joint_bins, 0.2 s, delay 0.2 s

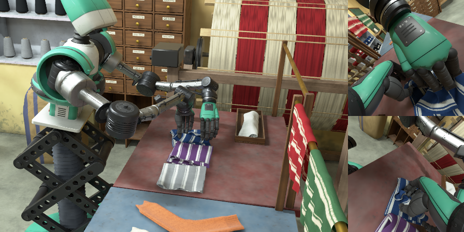R joints 79 40 -79 102 91 -62 -33, 462 -27 840, 1 -7 -100, 2 100 -7, 28, tips 15 25 125, 21 69 125, 4 69 125, -12 69 122, -27 71 109. L joints 61 9 -40 67 73 -81 -55, 561 -39 840, -1 -11 -99, 1 99 -11, 28, tips 15 -25 124, 21 -68 126, 4 -69 125, -12 -69 122, -28 -71 109. Torso joints 210. Base. Camera 478 -1451 1513, -3 92 -39, 100 4 3

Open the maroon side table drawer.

127 131 129 129 128 128 127 106 128 128 128 128 128 128 128 128 128 128 129 128 128 128 128 129 127 127 127 127 129 128 106 128 128 128 128 128 128 128 127 128 128 128 128 128 128 128 128 128 128 128
